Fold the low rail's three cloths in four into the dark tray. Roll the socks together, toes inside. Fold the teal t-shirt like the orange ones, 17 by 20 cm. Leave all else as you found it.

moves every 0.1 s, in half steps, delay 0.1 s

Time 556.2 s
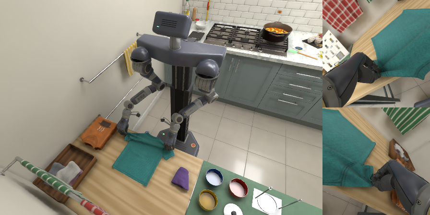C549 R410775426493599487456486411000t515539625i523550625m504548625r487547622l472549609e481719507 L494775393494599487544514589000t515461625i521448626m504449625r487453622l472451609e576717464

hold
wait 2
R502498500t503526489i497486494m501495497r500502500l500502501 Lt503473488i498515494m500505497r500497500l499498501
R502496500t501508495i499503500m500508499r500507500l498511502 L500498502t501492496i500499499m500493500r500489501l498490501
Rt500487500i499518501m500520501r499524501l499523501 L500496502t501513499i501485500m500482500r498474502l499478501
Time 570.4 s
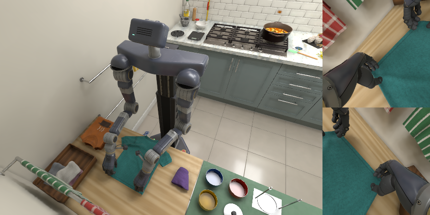C549 R404772355500600500481500402024t515529623i521567625m504569625r488569622l472570609e429729455 L451772331500600500566500575029t515475625i521431625m504431625r488430622l473429609e522728407

L502498500
hold
R501498502 L501498502
R501486513500496500500 L514488512500510500500
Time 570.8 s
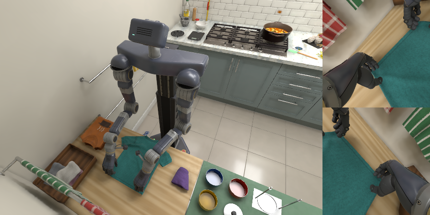C549 R404771355500600500481500402030t515524624i521569625m504569626r488570622l472572609e429729455 L451772331500600500566500575030t515475624i521431626m504431625r488430622l473428609e522728407

R501470527500490500500 L530474520500524500500
R502464533500486500500 L537468524500532500500
R502462533500486500500 L539466526500532500500
R502462533500486500500 L539466526500532500500
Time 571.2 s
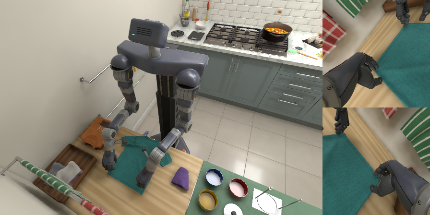C549 R404765360500600500488500401030t515524624i521569625m504569626r488570622l472572609e430729457 L457766336500600500579500562030t515475624i521431626m504431625r488430622l473428609e524729411

R502464533500486500500 L537466524500532500500
R502464533500486500500 L535466523500532500500
R502464533500486500500 L537468524500532500500
R502462533500488500500 L539468526500532498500
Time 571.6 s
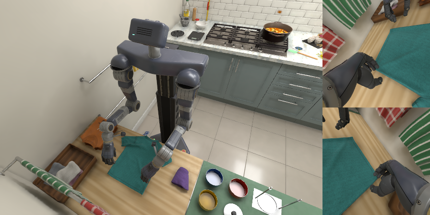C549 R404757367500600499499499400030t515524624i521569625m504569626r488570622l472572609e431729461 L465759341500600499591501541030t515475624i521431626m504431625r488430622l473428609e525729414

R502462533500488500500 L539468526500530498500
R497470534500488498500 L536480528502530500500
R493478537499488498500 L534498529502528500500
R490480539498488500500 L533506531500528498500
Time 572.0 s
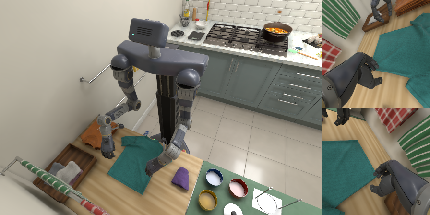C549 R404750375500600499508499400030t515524624i521569625m504569626r488570622l472572609e432729463 L473754347499600500598501518030t515475624i521431626m504431625r488430622l473428609e525729415

R490480541496488499500 L533506533500528498500
R492482541496488499500 L533506533500528500500
R492482541498490500500 L533508533500528500500
R490482539498490500500 L533508533500528500500
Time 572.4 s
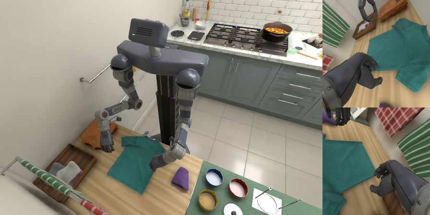C549 R401746383501600496518496402030t515524624i521569625m504569626r488570622l472572609e434728465 L481755354500600499600500497030t515475624i521431626m504431625r488430622l473428609e526729418

R490482539496488499500 L533508533502528499500
R492480541496488499500 L533506531502528499500
R492480541496488499500 L533506533500528500500
R490482541496490499500 L533508533500528500500
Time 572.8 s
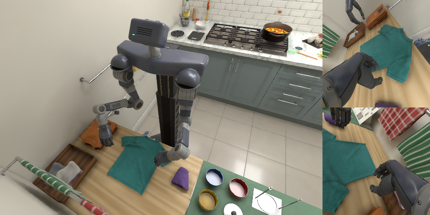C549 R399741392502600493526493404030t515524624i521569625m504569626r488570622l472572609e436728466 L488757361500600500597500475030t515475624i521431626m504431625r488430622l473428609e526728421

R490482539498490500500 L533508533500528498500
R494488525500492500500 L521504522500518500500
R498496510 L508500508500506500500
hold
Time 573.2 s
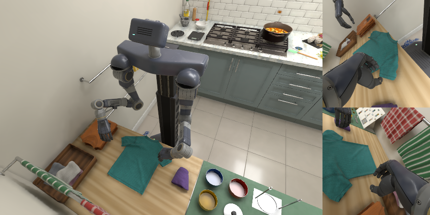C549 R397738398502600492532491406030t515524624i521569625m504569626r488570622l472572609e436728465 L493758367499600500591500459030t515475624i521431626m504431625r488430622l473428609e526728423

hold
L500514506500502500500
R501498502 L499530510500504500500
L499534512
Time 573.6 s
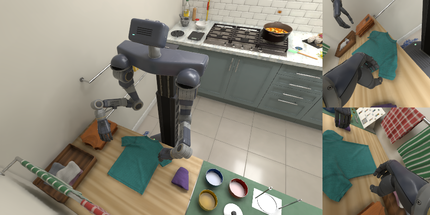C549 R397738398502600492532492406030t515524624i521569625m504569626r488570622l472572609e436728465 L493761367500600500591500458030t515475624i521431626m504431625r488430622l473428609e526728424

L499532510500502500500
L501534511500504500500
L501532511500504500500
L500526508
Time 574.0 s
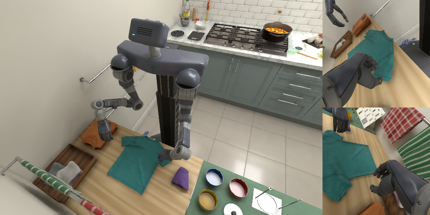C549 R397738398502600492532492406030t515524624i521569625m504569626r488570622l472572609e436728465 L493768369500600500590500456030t515475624i521431626m504431625r488430622l473428609e527728427

L499520504
L501516502
L502516500
L502516500
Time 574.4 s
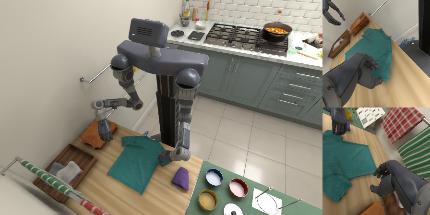C549 R397738398502600492532492406030t515524624i521569625m504569626r488570622l472572609e436728465 L493773370500600500590500456030t515475624i521431626m504431625r488430622l473428609e527727428

L500514502
L500508502
hold
hold
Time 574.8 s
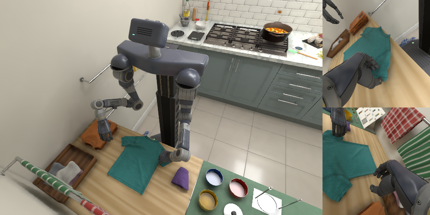C549 R397738398502600492532492406030t515524624i521569625m504569626r488570622l472572609e436728465 L493775370500600500590500456030t515475624i521431626m504431625r488430622l473428609e528727428

L502500500
L502502500
L501504502
L500504502
L500504502
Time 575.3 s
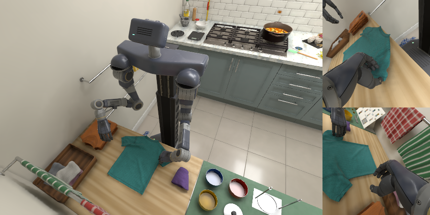C549 R397738398502600492532492406030t515524624i521569625m504569626r488570622l472572609e436728465 L493776370500600500590500456030t515475624i521431626m504431625r488430622l473428609e527727428

L500504500
L502506500
L502506500
L501506502
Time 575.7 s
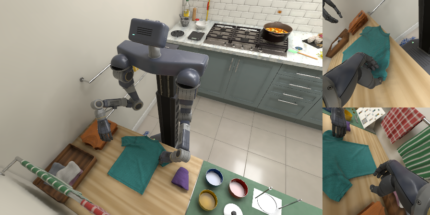C549 R397738398502600492532492406030t515524624i521569625m504569626r488570622l472572609e436728465 L493777370500600500590500456030t515475624i521431626m504431625r488430622l473428609e527727428

L501504502
L502500500
hold
hold
L500500502
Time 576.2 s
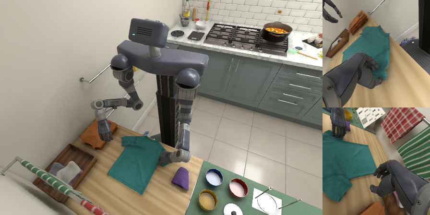C549 R397738398503600492532492406030t515524624i521569625m504569626r488570622l472572609e436728465 L493778370500600500590500456030t515475624i521431625m504431625r488430622l473428609e527727428

hold
L501500502
Lt500499500i500501500m500501500r500501500l500501500
Lt500495500i500505500m500505500r500506500l500505500
L501502502
Lt500495500i500506500m500505500r500506500l500505500
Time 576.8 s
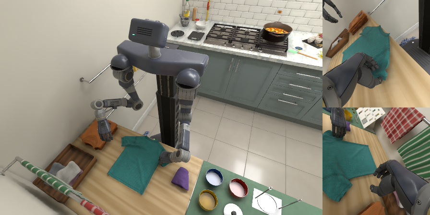C549 R397738398502600492532492406030t515524624i521569625m504569626r488570622l472572609e436728465 L493778370500600500590500456024t515473624i521434626m504433625r488433622l472431609e528727428

Lt500496500i500506500m500505500r500506500l500505500
Lt500496500i500506500m500505500r500506500l500505500
L502504500t500496500i500506500m500505500r500506500l500505500
Lt500495500i500506500m500505500r500506500l500505500
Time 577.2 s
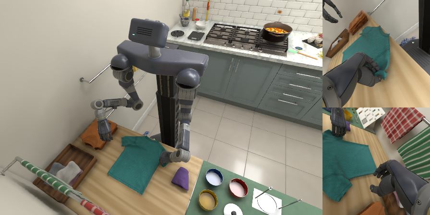C549 R397738398503600492532492406030t515524624i521569625m504569626r488570622l472572609e436728465 L493778370500600500590500456013t515468624i521440626m504439625r488441622l473438609e528727428

L502502500t500495500i500507500m500505500r500506500l500505500
Lt500495500i500507500m500505500r500506500l500505500
Lt500495500i500508499m500505500r500506499l500505500
Lt500494500i500508498m500506500r500506499l500505500
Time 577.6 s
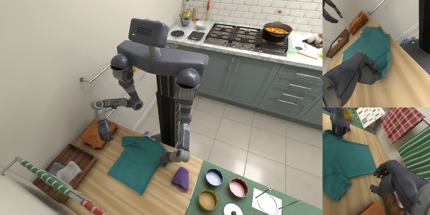C549 R397738398503600492532492406030t515524624i521569625m504569626r488570622l472572609e436728465 L492778370500600500590500456003t515463625i521446627m504445626r488448622l472444609e528727428

Lt500493500m500506500l500505500
Lt500496499i500504499m500506500r500502500l500505500
Lt501487496i499508497m500503498
Lt502476491i498514495m500505496
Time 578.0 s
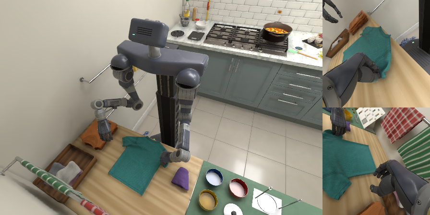C549 R397738398503600492532492406030t515524624i521569625m504569626r488570622l472572609e436728465 L493777370500600500590500456000t515464626i522449626m504450627r488453621l472450610e528727428

Lt503466485i497518492m501508495
L501502502t504465484
L497502503i497519491
L495502505
L495502505
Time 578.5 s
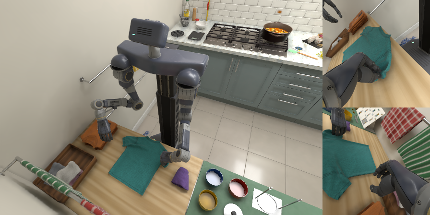C549 R397738398502600492532492406030t515524624i521569625m504569626r488570622l472572609e436728465 L492778370500600500590500456000t515462626i522449626m505450625r488453621l472451609e528727428

L495502505
L494502507
L494504507
L495502505
